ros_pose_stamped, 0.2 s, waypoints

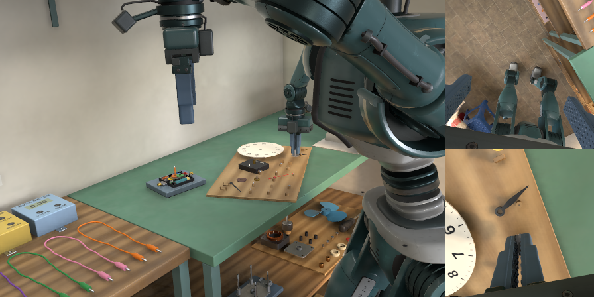R 77 -665 42, 0 0 -100, -89 46 0, 5. L 392 140 410, 0 0 -100, 0 -100 0, 110. Base. Camera 352 837 571, -1 -95 -32, -100 3 -5
right_pose: {position: {x: 0.0771, y: -0.6651, z: 0.0422}, orientation: {x: 0.519, y: -0.855, z: -0.001, w: 0.001}}
right_gripper: {position: 0.0053}
left_pose: {position: {x: 0.3921, y: 0.1402, z: 0.4102}, orientation: {x: 1.000, y: 0.000, z: 0.000, w: 0.000}}
left_gripper: {position: 0.1100}
base: {forward: 0.0000, left: 0.0000, turn_left: 0.000}

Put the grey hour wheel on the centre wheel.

right_pose: {position: {x: 0.0812, y: -0.6639, z: 0.0781}, orientation: {x: 0.549, y: -0.836, z: 0.007, w: -0.005}}
right_gripper: {position: 0.0051}
left_pose: {position: {x: 0.3920, y: 0.1405, z: 0.4102}, orientation: {x: 1.000, y: 0.000, z: 0.000, w: 0.000}}
base: {forward: 0.0000, left: 0.0001, turn_left: 0.000}
